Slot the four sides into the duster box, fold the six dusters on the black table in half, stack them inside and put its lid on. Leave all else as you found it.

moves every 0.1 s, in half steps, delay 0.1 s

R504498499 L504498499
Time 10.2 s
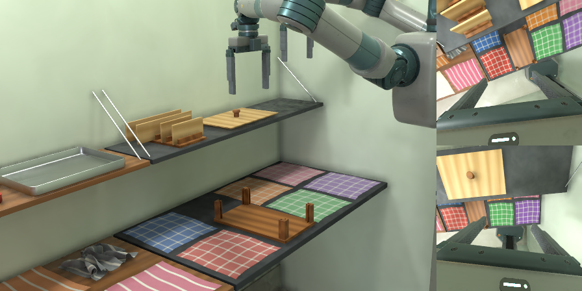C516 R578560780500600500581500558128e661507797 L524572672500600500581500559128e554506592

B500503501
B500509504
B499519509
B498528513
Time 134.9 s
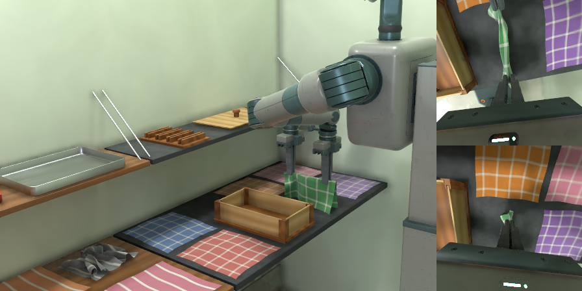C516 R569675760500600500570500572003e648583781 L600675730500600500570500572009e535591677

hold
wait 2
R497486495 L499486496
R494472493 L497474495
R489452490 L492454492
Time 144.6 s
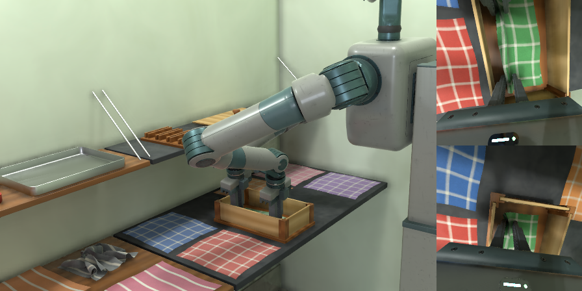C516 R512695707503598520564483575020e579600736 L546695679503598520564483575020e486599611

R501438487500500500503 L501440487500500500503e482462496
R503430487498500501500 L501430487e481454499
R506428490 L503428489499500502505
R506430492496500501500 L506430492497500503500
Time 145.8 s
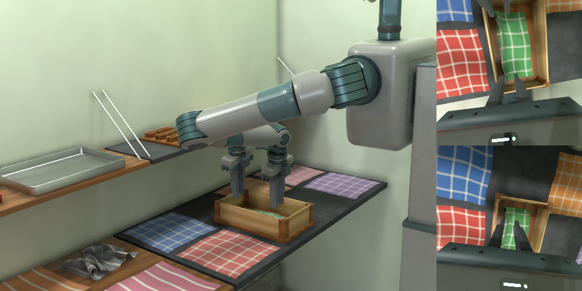C516 R513674704501598517564486576026e579589743 L546674677501598518564486576026e482587613

R513492511499500502506 L509490504497500503504
R526486526499500504519 L517482510495500503510
R544480548498500507500 L527474518491500506500
R557478566496500509516e574494576 L530472521491502506503
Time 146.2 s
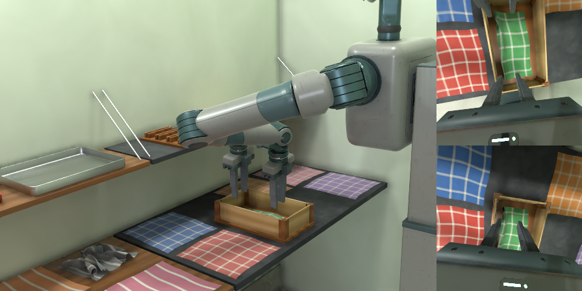C516 R516673707499599517564488576045e582588747 L548672678500599516564488576036e483587618

R566484578497498511500 L530478521491502506500
R569490583499498513517 L525484518491500506504
R570496585499498513500 L522492515493500504500e517490549
R570496585499500513516 L520494513493500504504
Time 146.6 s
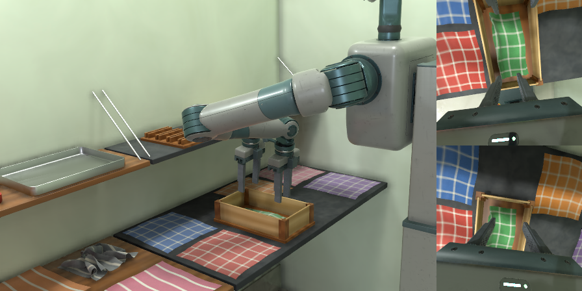C516 R526671720492598516564493576078e597588760 L552670681496599511565494576043e486585627

R570498587499500513500 L518496512495500503500
R568498587501500512514 L518494512495500503500
R567502588501500512500 L518496512495500503500
R562508587501500510507 L518496512495500503504
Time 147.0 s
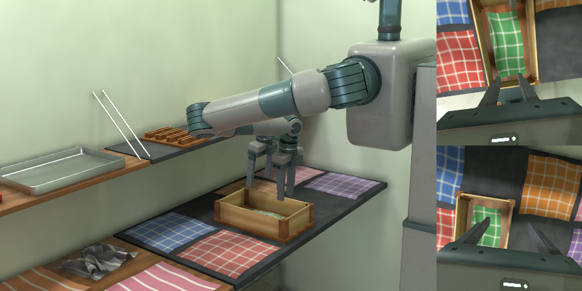C516 R536671734486598516564497576108e614586771 L554669683495600508565497576047e488584633

R556520587501500510500 L515498510
R546532587502500508504 L515496509496500501500
R540544589504500507500 L512498507
R532550591505500505505 L512498505498500499503
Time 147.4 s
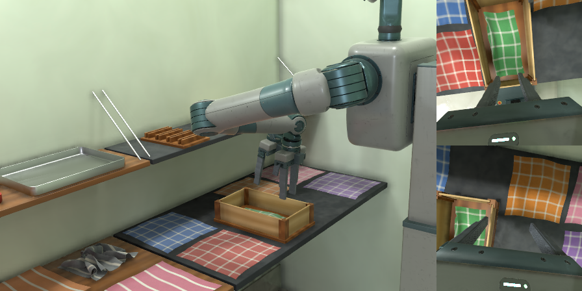C516 R544675748481597516564500577119e628587776 L557669685494600505565500576051e491584637

R530556589505500505500 L512498505
R528558590505500505504 L510498506
R527560588505500505500 L510498506
R527562586505500505500 L510498506
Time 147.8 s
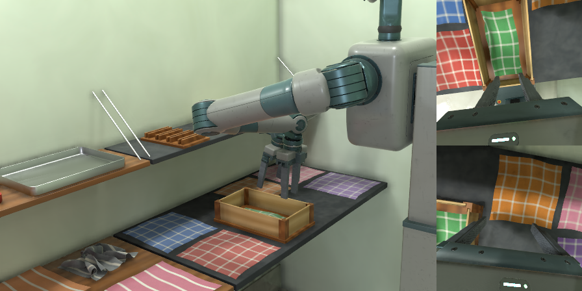C516 R548685762479596518564500577128e637589778 L558669686494600505565500576054e492585639

R517564572 L512498505
R508566556 L509498504
R499558537 L507498502
R496546524 L504498501
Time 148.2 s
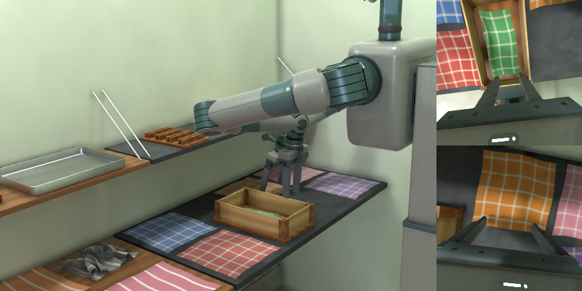C516 R550695772477595519564500577128e639593777 L560669687494600505565500576054e493585640

R497528513
hold
hold
hold
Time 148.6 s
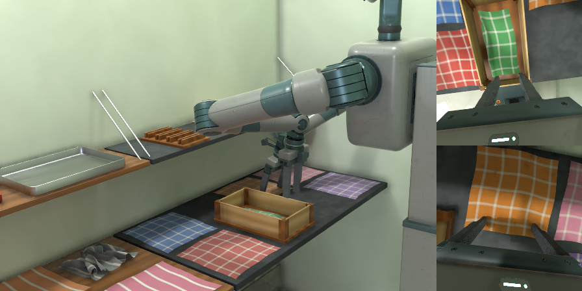C516 R549699774477595520564500577128e639595776 L560669687494600505565500576054e493585641

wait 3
R499498496 L499500496
R498498494
L498500494
hold
R499496496 L499498496
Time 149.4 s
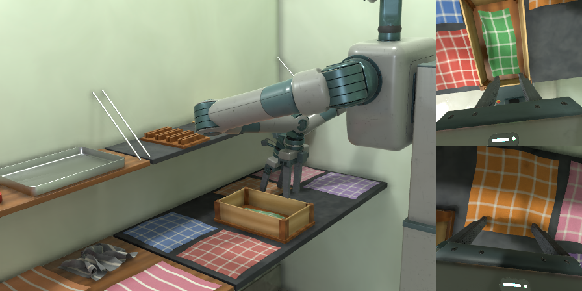C516 R549699774477595520564500577128e638595776 L560669687494600505565500576054e493585640

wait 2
R499498498
R499500498
R499502498
R501504498
R501504498
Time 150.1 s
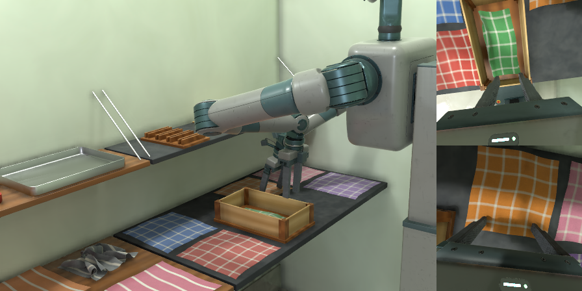C516 R549699774477595520564500577128e638595776 L560669687494600505565500576054e493585640

hold
hold
hold
hold
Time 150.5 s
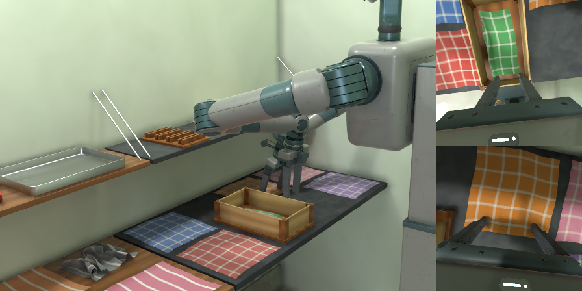C516 R549700774477595520564500577128e638595775 L560669687494600505565500576054e493585640

hold
R499500496
R499502496
R499504498
R501504498
R501506498
hold
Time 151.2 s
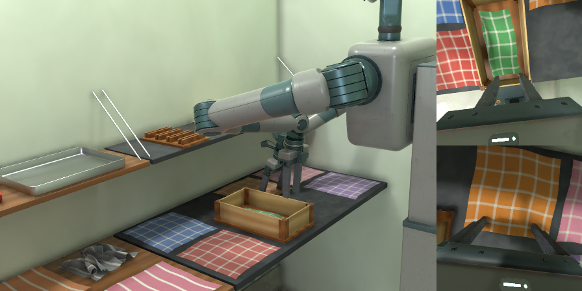C516 R549701774477595519564500577127e638596775 L560669687494600505565500576054e493585640

R501504498
R507504494
R516502483
R532502471500502500500
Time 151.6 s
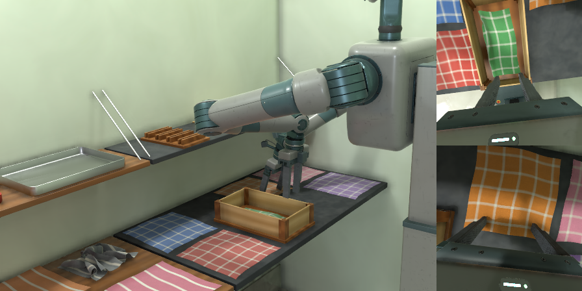C516 R549701774477595520564500577127e638596775 L560669687494600505565500576054e493585640

R547504457
R559504447
R563504442
R565504440
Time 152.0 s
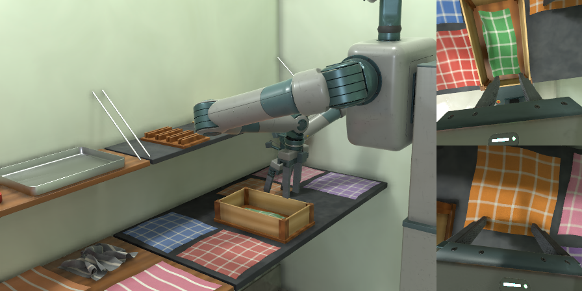C516 R555701768476595520565500576128e644597776 L560669687494600505565500576054e493585640

R566504437
R566504437497500497500
R568504437
R569504439495500495500
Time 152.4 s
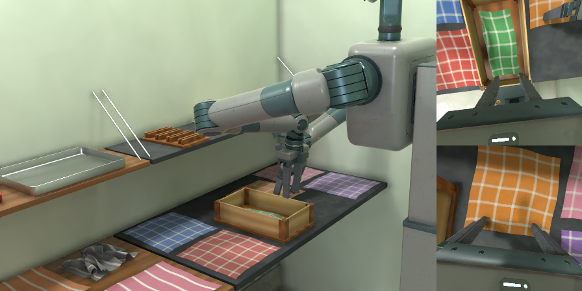C516 R565701758476595520565500576128e651598776 L560669687494600505565500576054e493585640

R568504437494500493500
R568504437492500492500
R568502437492502492500
R568502437492502492500
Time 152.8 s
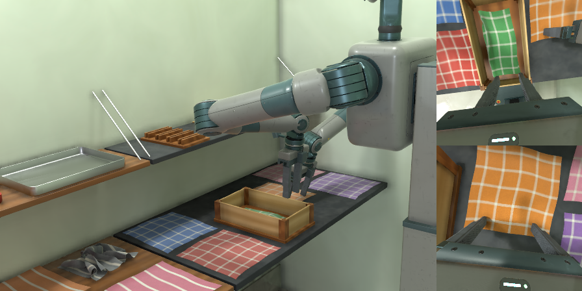C516 R574701751479596518564500576128e656599776 L560669687494600505565500576054e493585640

R569500439494502491500
R567498439494500491500
R566498437494500491500
R564496438492500492500
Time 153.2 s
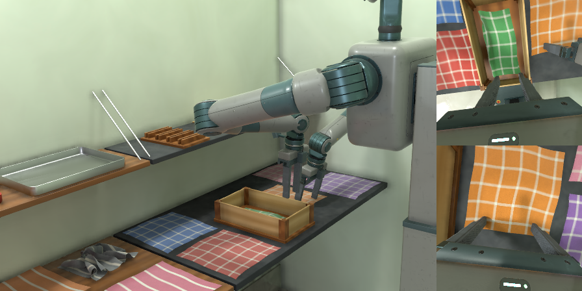C516 R584701742483597515565500576128e660600775 L560669687494600505565500576054e493585640

R563496440
R561498442494500493500
R558502445494500493500
R549504452
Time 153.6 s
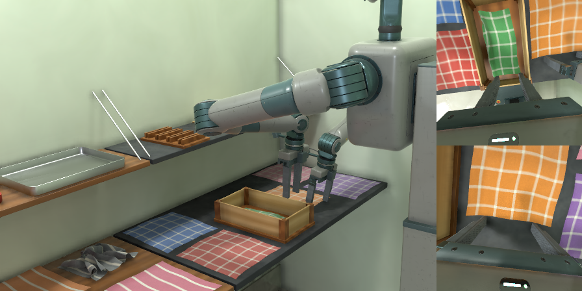C516 R594701733486598511565500576128e664602774 L560669687494600505565500576054e493585640

R539504461497500495500
R526502474
hold
R506500492
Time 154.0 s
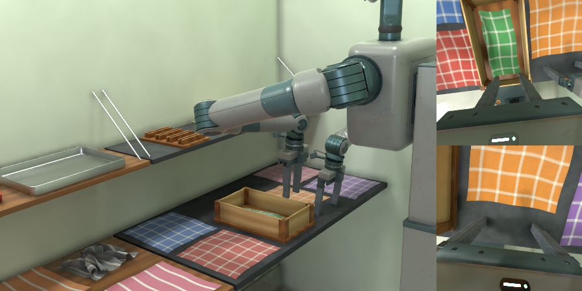C516 R600701727489599510565500576128e666603773 L560669687494600505565500576054e493585640

hold
hold
R491484506500500500494 L502498499
R480470518498500501482 L505498505
R460454537 L509498512
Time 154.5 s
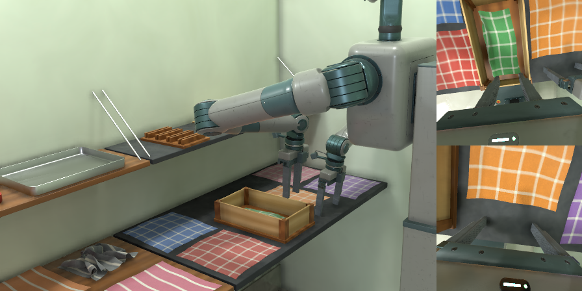C516 R599700728489599509565500576128e666602774 L560669687494600505565500576054e493585640

R445450552500500500470 L511500520
R430458566502502501500 L513502527
R420468575505502505466 L515502533
R416476580506504507500 L516502537502500501500
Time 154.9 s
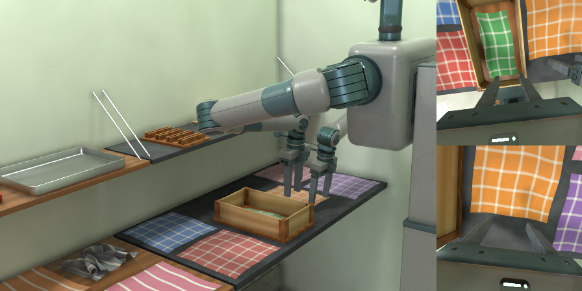C516 R590694737488599510565500576086e662597777 L562669692494600505565500576054e495586644

R414480583506504507487 L516500539e523496533
R412482583506504507500 L518500539503500503500
R414484581506504507490 L519500541
R416484580506504507500 L520504544503500503500
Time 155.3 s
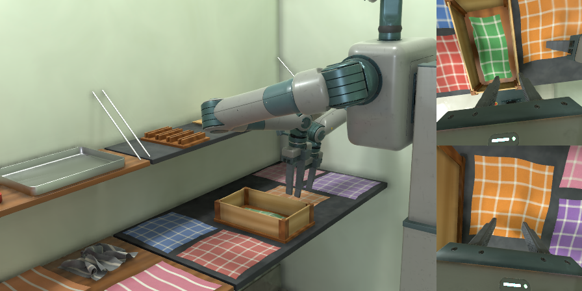C516 R576691750485598513567501574063e656594778 L564670698493600506565500576054e499586649

R420486575504502507500e458484505 L521506550
R429490566504502507500e457486503 L529514565505502505500
R441494557503502505496 L535520578505504505500
R449498549 L544526590506504507500
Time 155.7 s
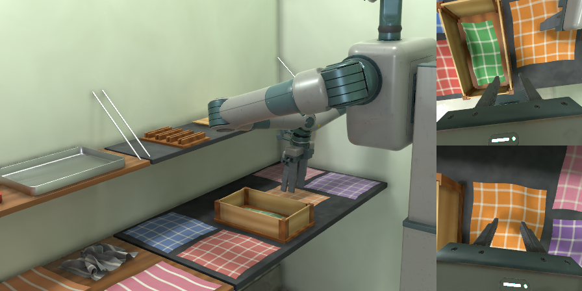C516 R563690762482597515568501573059e650592778 L569672709491599507565500576054e506587656

R453500543 L546530597506504509500
R457502542 L547530601508504508500e586514568
R459504540 L547532601508504508500
R462506535 L546538597508504508500
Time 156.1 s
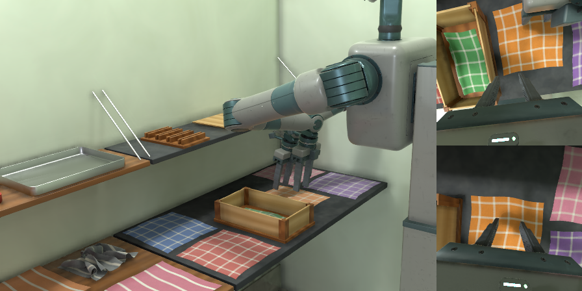C516 R557691768482597515568501573059e645592778 L575677723487599510567501575054e518589667

R467510531500500500497 L543548592
R475516523 L538562583505502505500
R483522513 L531576572
R489530507 L524584560e580546520
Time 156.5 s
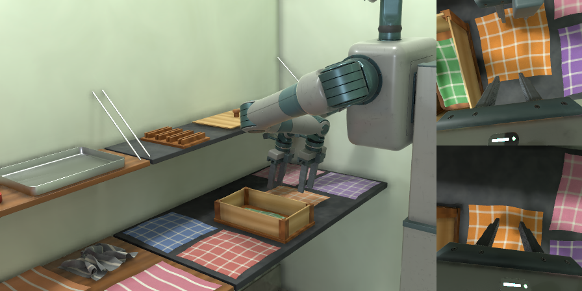C516 R553693773482597515568502573056e641593777 L581686737484598512567502574054e532595674

R493534504 L519582547e569544511
R494536502 L510570530e553536507
R496532501 L505554517
R499522498 L500534506
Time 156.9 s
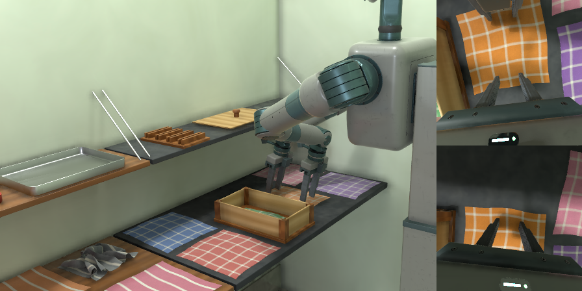C516 R552699774482597515568502573056e639596776 L583698744484598512568502574054e542601675

hold
hold
hold
hold
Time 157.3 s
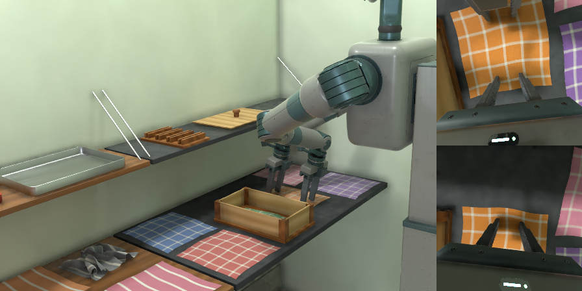C516 R552700774482597515568502573056e639596775 L583700744484598513568501574054e543602675

R499498498
R499500498 L499500498
R499502498 L499502498
R499504498 L499506498
R499504498 L499506498
R500506500 L499506498
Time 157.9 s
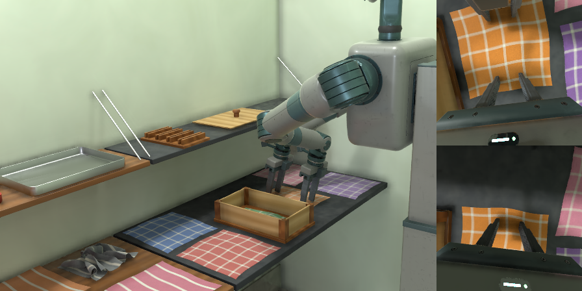C516 R552701774482597515568501573056e639597775 L583701744484598513568501574054e543603675

L498506501
R499504498 L498506499500500500503
L498504499500500500503
hold
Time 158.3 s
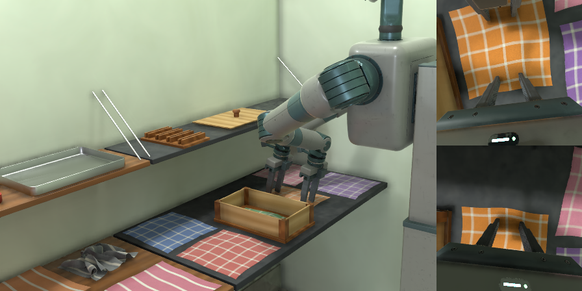C516 R552701774482597515568501573056e638597775 L583701744484598513568501574056e543603675

R499504498501500502490 L500504500500500500490
hold
hold
hold
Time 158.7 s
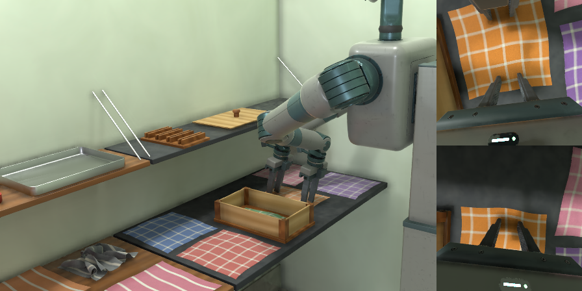C516 R552701774482597516568501573046e639597775 L583701744485598513568500573046e543603675

R499504496498498501490 L499502498501500502490
R499504496498498501490 L499502498501500502490
R499504496498498501490 L497502497501500502492
R499504496500500500490 L497504497
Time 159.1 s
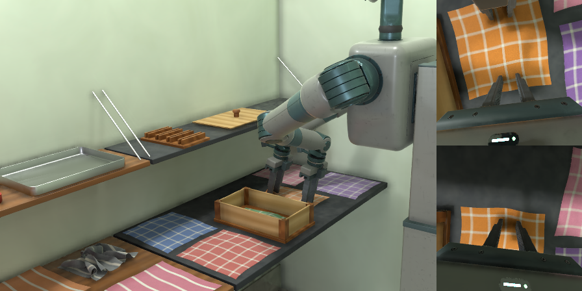C516 R552701774482597515568501573036e639597775 L583701745485598514568500573036e543603675

R497502495
hold
R497504495499500502491 L497504497498500501490
hold
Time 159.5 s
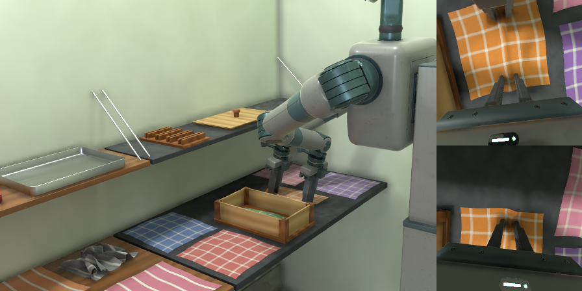C516 R552701774483597516568500573019e638597775 L584701745485598514568500573020e543603675

R499504496499500502490 L497502497498500501490
L497504495
R499502496500500500495 L497504495501500502495
L497504495501500502495
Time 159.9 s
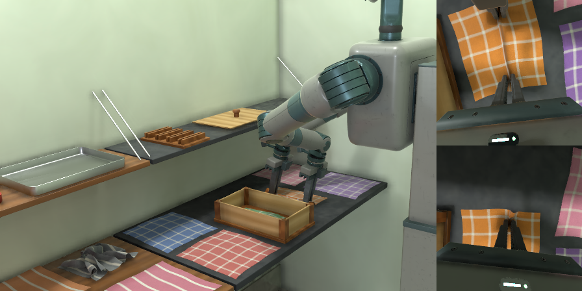C516 R552701774482597515568501573002e639597775 L583701745485598513568500573007e543603675

R498504494
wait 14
L497506495
hold
L497504495
hold
hold
hold
hold
hold
hold
hold
hold
L497506495
hold
L497504495
hold
hold
hold
hold
hold
hold
L497506495
hold
L497504495
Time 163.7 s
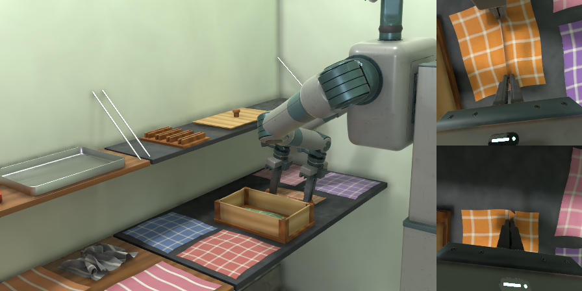C516 R552701774482597516568500573002e638597775 L583701745485598514568500573007e543603675

hold
hold
hold
hold
hold
L497506495
hold
L497504495
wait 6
R500498494 L498498494
R502490493 L500492494
R502484493 L500484494
R504476493 L502478493
R505474495 L504474493
R507472494 L506472492
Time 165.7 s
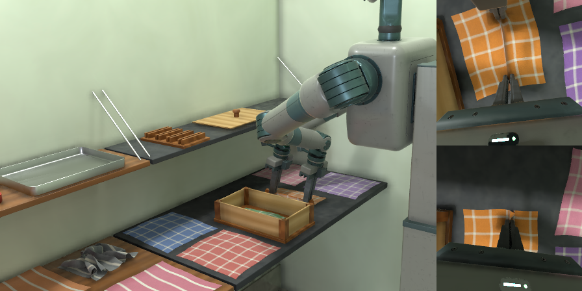C516 R552698773482597515568501573002e640595776 L583699744484598514568501573007e542602675

R508468492 L508468492
R508466492 L508466492498498499500
R506472492 L508472492
R505482495
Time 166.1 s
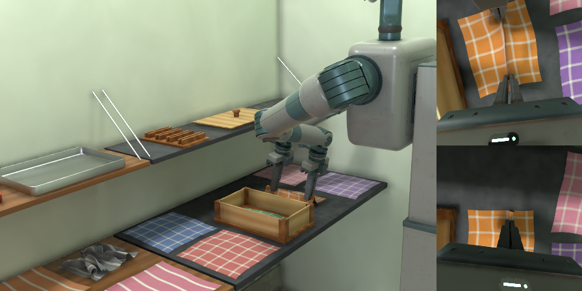C516 R553694773482597515568501573002e641593777 L585695743484598513568501573007e541600675

L501492496500500500500
hold
hold
hold
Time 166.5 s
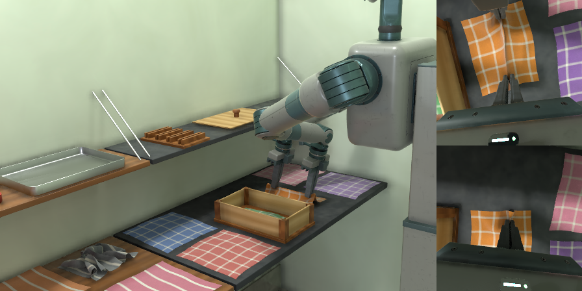C516 R554693772482597515568501573002e642593777 L585693743485598513568501574007e540600675

hold
R506474492498498499500 L508474492
R513452486 L513450486499500498500e487472507
R518430483498498499500 L518430483
R522424480497498497500 L519424478498498499500
R519422478 L519422478498498499500
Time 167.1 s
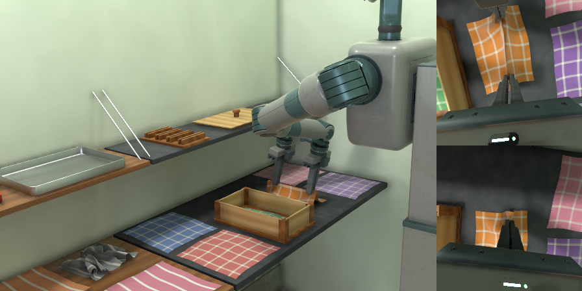C516 R555686771482597514567501574002e645588779 L587686742485598513568501574007e538595676

R515424478 L514424476
R509426473497498497500 L510424475497498497500
R503426470497498495500 L503426472e474462503
R498426468 L498426468497498497500e469460500
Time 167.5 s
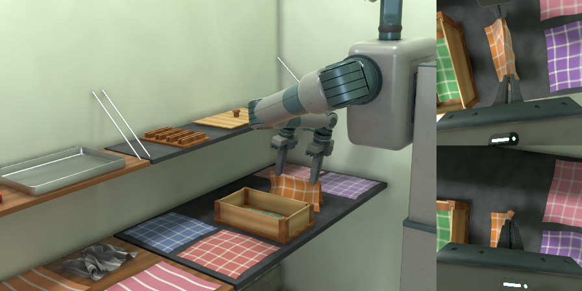C516 R558675768484598513567501574002e647583781 L589675738486598512567501574007e534590677

R491426465497498495500 L491428465497498497500e466460497
R485430460497498495500 L486430462
R481432459497498495500 L482432461497498497500
R478436456497498495500 L476436457495498497500
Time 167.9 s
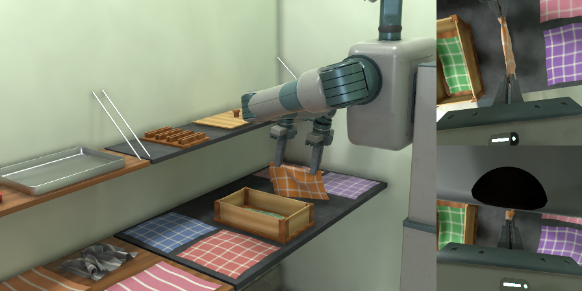C516 R556664763486598511566501575002e643578782 L588664733488599510566500575007e528583676

R474440455 L474440455
R469446452497498497500 L471446452497498497500
R466454449497498497500 L468454450
R462464444497498497500 L463464448498498499500
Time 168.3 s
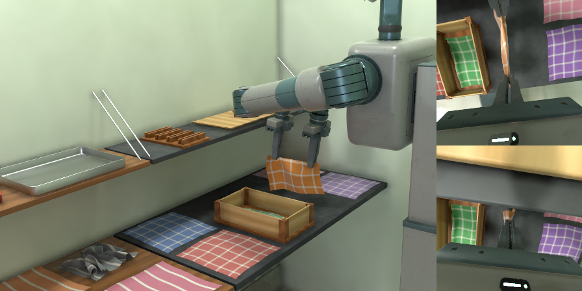C516 R552655756488599509565501576002e637575781 L584655727489599509566500576007e521579672

R458472441497500497500 L461472444498498499500e448482466
R455480437 L458482441
R452486436497500497500 L455488437498500499500
R452492434 L452494436498500499500
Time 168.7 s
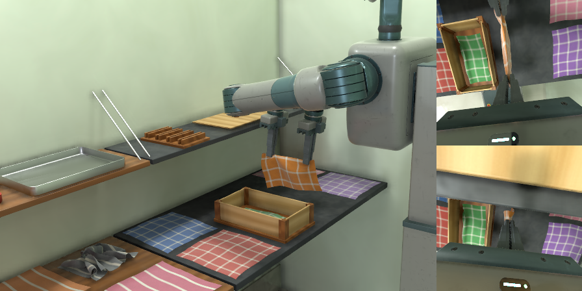C516 R546651747489599508565501576002e627574779 L578651719490599508565500576007e512577666

R450494435499498498500 L452494436
R450494435 L452496436498498499500
R450494435499498498500 L452496436
R453494438 L453496440
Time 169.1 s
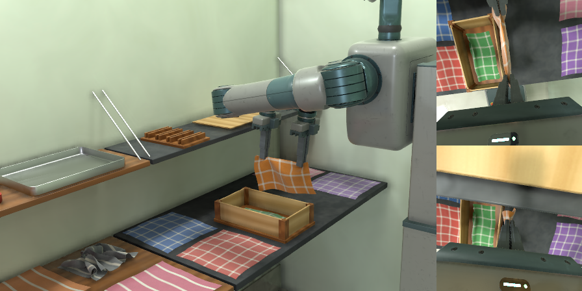C516 R538650737491599507565501576002e616575775 L570650709491599507565500576007e504577658

R456496443 L459496445498500499500
R464496451 L466496455
R474496463498500501500 L476496465e473492470
R486496477 L486498479
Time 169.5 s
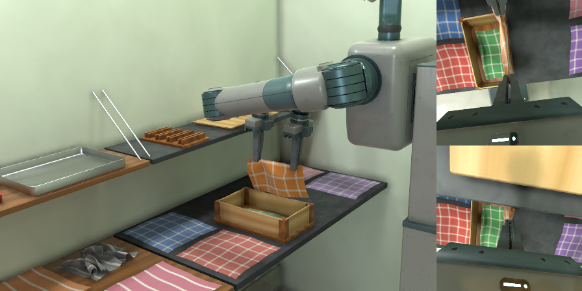C516 R531650729492599507564500576002e607575770 L564650701492599507565500576007e498577651

hold
L498498494
hold
hold
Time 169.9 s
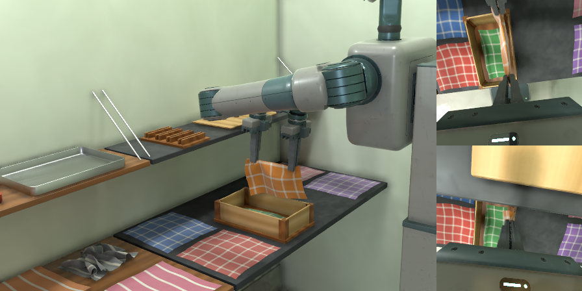C516 R530649727491599506564501576002e606576770 L562650699492599506565500576007e497576650

hold
hold
hold
hold
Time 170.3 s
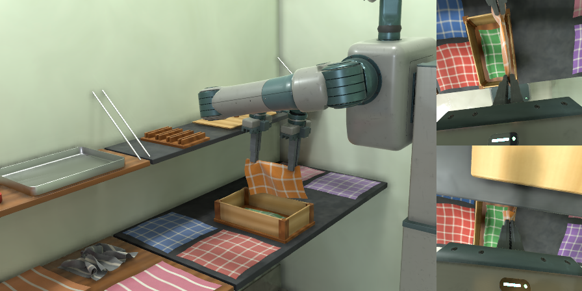C516 R530649727491599506564501577002e606576770 L562650699492599506565501576007e497576650

hold
hold
hold
hold
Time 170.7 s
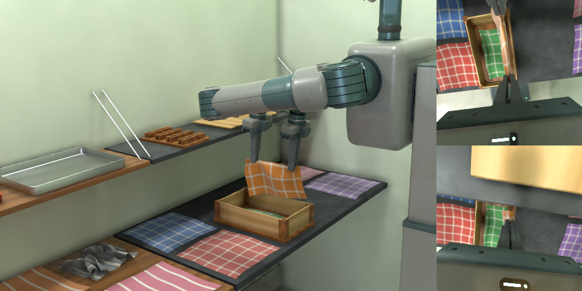C516 R530649727491599506564501577002e606576770 L562650699492599506565501576007e497576650

hold
hold
hold
hold
